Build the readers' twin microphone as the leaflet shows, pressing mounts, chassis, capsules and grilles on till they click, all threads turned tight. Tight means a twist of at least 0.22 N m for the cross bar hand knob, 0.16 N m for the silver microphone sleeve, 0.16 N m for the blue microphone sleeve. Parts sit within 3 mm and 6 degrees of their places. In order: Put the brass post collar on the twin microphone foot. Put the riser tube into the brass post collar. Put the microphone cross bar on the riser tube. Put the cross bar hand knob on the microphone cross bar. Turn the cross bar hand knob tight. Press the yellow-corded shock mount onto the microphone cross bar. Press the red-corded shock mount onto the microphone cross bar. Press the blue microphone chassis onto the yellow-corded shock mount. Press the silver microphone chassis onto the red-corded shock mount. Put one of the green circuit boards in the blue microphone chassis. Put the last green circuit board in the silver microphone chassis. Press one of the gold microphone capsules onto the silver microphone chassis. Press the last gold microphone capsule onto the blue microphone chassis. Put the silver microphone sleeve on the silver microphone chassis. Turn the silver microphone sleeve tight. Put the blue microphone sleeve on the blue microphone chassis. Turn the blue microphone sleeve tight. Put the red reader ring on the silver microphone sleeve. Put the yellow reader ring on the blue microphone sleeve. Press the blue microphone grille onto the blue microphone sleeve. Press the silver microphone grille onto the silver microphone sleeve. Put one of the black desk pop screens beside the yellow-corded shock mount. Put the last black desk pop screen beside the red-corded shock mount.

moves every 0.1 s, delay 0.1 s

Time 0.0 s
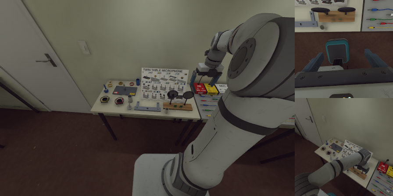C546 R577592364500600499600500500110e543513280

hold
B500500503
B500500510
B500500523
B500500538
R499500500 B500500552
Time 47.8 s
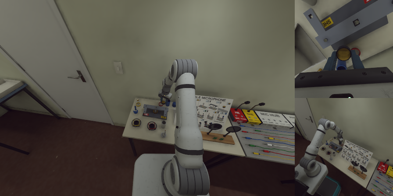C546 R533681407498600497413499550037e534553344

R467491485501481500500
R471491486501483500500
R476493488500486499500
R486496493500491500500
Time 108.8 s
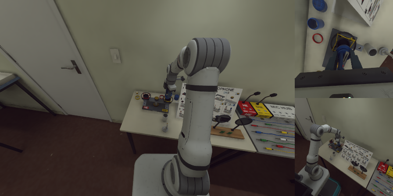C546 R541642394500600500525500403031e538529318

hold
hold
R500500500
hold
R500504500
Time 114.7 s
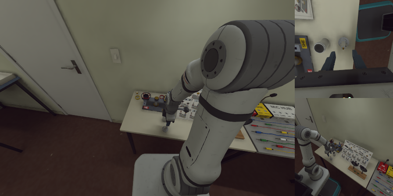C546 R532651338500600500495500400044e535515288

R499530501
R500534501
R500536500
R500535500
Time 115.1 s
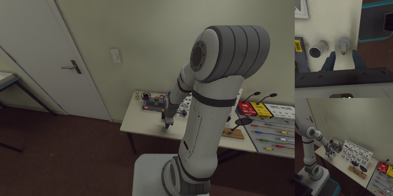C546 R532664339500600499495499400044e534521304

R500532500
R500526500501501500500
R500515500
hold
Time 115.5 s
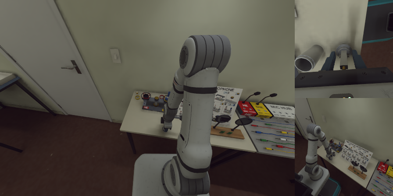C546 R532676338500600500494500400044e533527316

hold
R500500500500500500478
hold
hold
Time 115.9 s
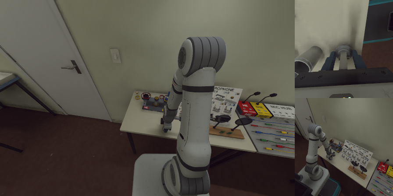C546 R532677338500600500494500400037e533527316

hold
hold
hold
R499489501500496500500
R497478503500492500500
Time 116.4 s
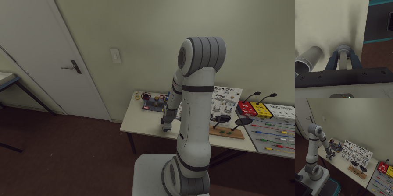C546 R532676338500600500494500400031e533526314

R492469508500487500500
R488466514500483500500
R484466520500480500500
R482468524500480500500
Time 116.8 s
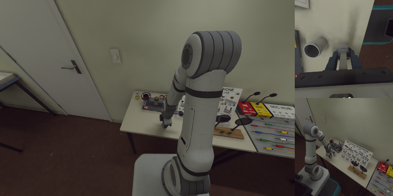C546 R529664343500600500515500401031e532520302

R481471528500480500500
R481474530500480500500
R481477532500480500500
R480480533500480500500
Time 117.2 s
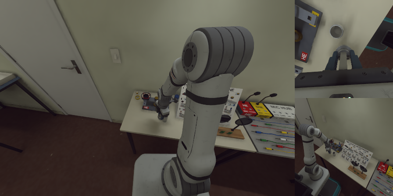C546 R521652354500600500542500409031e530519299

R480483535500480500500
R481485535500480500500
R482486536500480500500
R482489536500480500500
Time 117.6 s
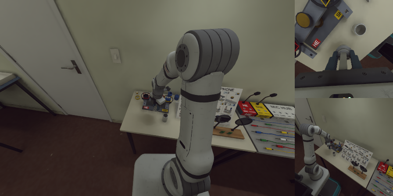C546 R513646368500600500566500425031e527522305

R481491537500480500500
R481493537500480500500
R482494536501480501500
R482496536501481501500
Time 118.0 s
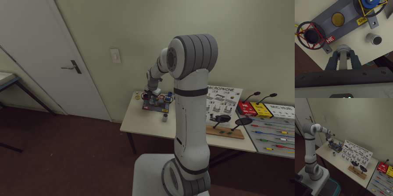C546 R505642383500600499585499447031e523527313

R482497536500481500500
R481499536500481500500
R483501531500483500500
R487501525501486500500
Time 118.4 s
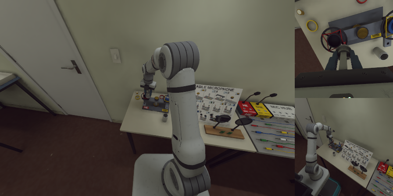C546 R497642398500600499596500472031e519534323

R493500514501492500500
hold
R500499500
hold
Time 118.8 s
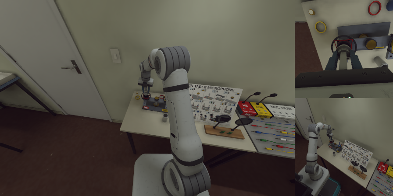C546 R495642403500600500598500481031e518536325

R500501500
R500507499499500500500
R500513498
R499515499499500501500
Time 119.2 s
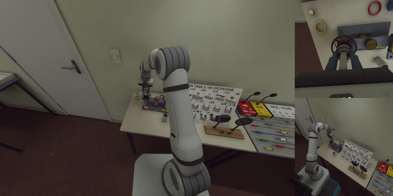C546 R494644403500600499598500481031e517537327

R500512499
R500510500
R500509500
R500509500
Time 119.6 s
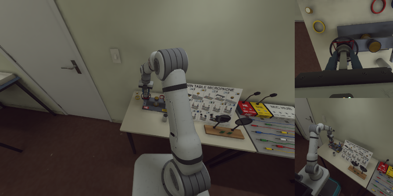C546 R494649403499600499598501481031e517539329

R500508500
R500509500
R500510500
R500514500
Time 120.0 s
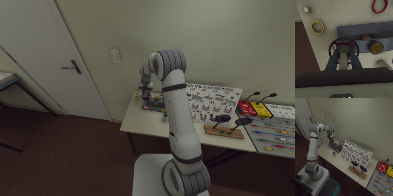C546 R494651403499600499598501481031e517540330

R500517500
R500518499
hold
hold
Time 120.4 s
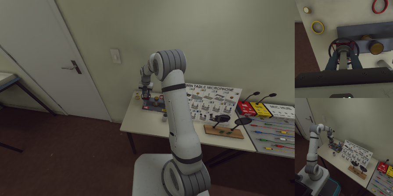C546 R494651404499600500598501481031e516540331

R499508500
R499500500
R499498500
hold
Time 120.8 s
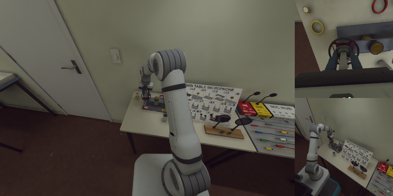C546 R494651403499600499598500481031e517540329

hold
R499498500500500500510
hold
hold
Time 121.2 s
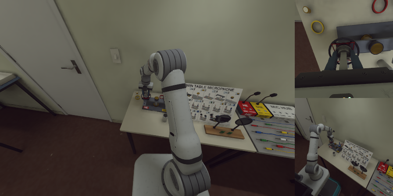C546 R494651403500600499598500481041e517540329

hold
hold
hold
R501489499
R501476499
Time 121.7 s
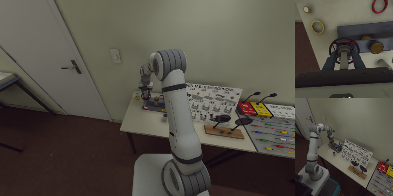C546 R494650403499600498598500481041e517539328

R500462500
R501457499
R504458497501500500500
R511463492502500500500
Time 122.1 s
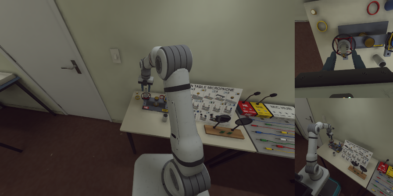C546 R495633402499600499598501481041e519533322

R524469482503500499500
R536476474503499499500
R545484468503499499500
R548492467502500499500
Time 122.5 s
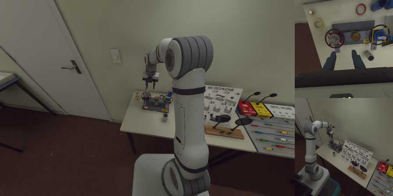C546 R508623393500600504598501482041e526524309

R549500467502500499500
R549505468502500499500
R549508468503500499500
R549511469503500499500
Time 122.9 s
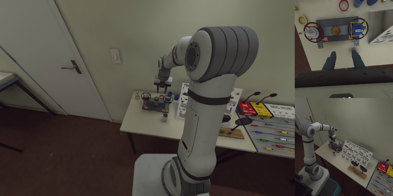C546 R528624380501600508598501482041e534517296

R549514470503499499500
R550516471502499499500
R549517471502500499500
R549518471502500499497
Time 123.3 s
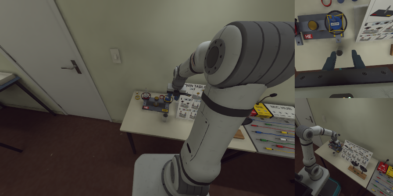C546 R549631368501599511599501483041e539515288

R549518472502500499500
R549518473503500498500
R550518473
R550517472502500499500
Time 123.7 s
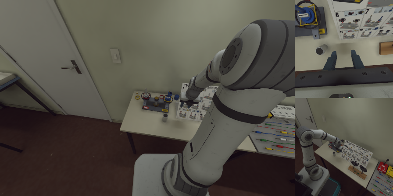C546 R569638357502599515599501483038e545515285

R551517473502500499500
R551516473502500499500
R551515473502500499500
R552515474502500499500
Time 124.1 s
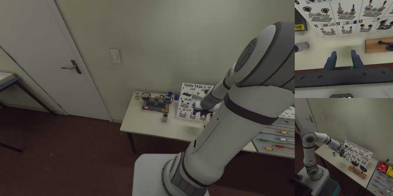C546 R589645346502598518599501483038e553516285

R553515475502499498500
R553515477
R554515478501500499500
R555515480502500499500
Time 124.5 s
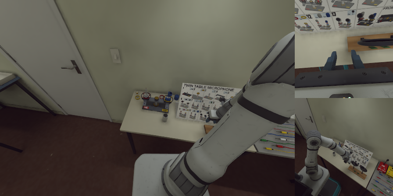C546 R611651336503598521599500484038e565519287

R556516482502500499500
R556516485502500499500
R556518489502500499500
R553518493
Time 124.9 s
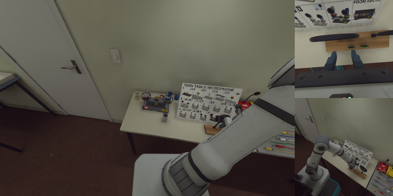C546 R633657330503597524599500484038e582526288

R544516497501500499500
R532512500501500499500
R516506500
R506502500
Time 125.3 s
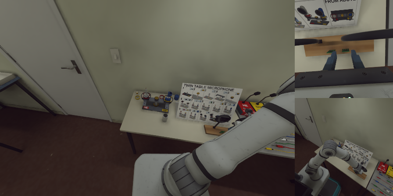C546 R647663329504597526599500485038e592533289

hold
hold
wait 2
R499499501
hold
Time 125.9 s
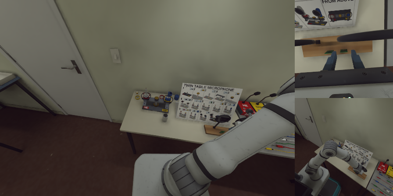C546 R647663329504597526599500484038e592533289

hold
hold
R500506500
R500513500500500501500
R500521500
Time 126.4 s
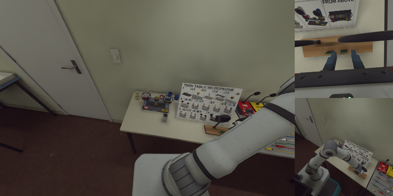C546 R647664329504597526599500485038e593534290

R501524500
R500522500
R500517500
R500509500
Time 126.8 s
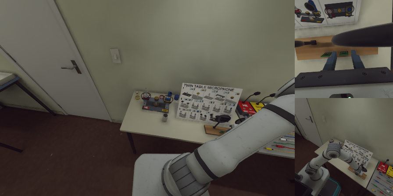C546 R647673329503597526599501484038e598539292

R500503500
hold
R500500500500500500482
R500500500
hold
